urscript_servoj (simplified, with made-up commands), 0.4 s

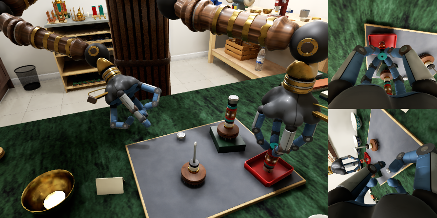R joints 33 71 -111 105 22 -36 -81, 721 107 122, 53 59 -62, -80 11 -58, 15, tips 0 0 178, 35 0 132, 0 34 132, -34 0 132. L joints -11 73 86 58 -73 -84 115, 823 477 114, 0 0 -100, 96 -29 0, 24, tips 0 22 178, 22 0 179, 0 -22 179, -22 0 179. Torso joints 420. Base. Camera 1256 190 527, -83 -4 -55, -2 100 -3
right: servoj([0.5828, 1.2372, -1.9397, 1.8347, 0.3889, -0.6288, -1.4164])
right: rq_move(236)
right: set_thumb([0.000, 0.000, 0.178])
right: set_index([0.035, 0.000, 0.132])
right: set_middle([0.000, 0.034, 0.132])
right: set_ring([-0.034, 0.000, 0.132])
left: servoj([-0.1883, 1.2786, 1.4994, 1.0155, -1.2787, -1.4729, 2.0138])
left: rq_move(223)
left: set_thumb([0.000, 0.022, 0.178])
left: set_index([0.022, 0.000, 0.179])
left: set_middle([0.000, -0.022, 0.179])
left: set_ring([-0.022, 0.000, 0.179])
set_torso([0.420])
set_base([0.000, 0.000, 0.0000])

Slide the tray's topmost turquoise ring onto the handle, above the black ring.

left: servoj([-0.2706, 1.3502, 1.4769, 1.1151, -1.3259, -1.5526, 2.0093])
left: rq_move(242)
left: set_thumb([0.000, 0.017, 0.176])
left: set_index([0.015, 0.000, 0.175])
left: set_middle([0.000, -0.015, 0.175])
left: set_ring([-0.015, 0.000, 0.175])
set_base([0.000, 0.000, -0.0003])
